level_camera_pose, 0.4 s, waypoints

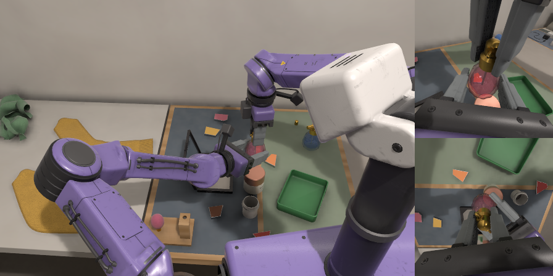R 121 700 742, -1 100 0, 13 0 -99, 27. L 119 749 741, 68 33 65, 69 0 -73, 55. Base. Camera 876, -1 69 73, 100 1 0
R530675436499600500513500401027 L530687435568533565569500427055 B500500500

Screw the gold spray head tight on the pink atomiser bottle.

R530675436500600500512500401000 L530687435568533566569500428069
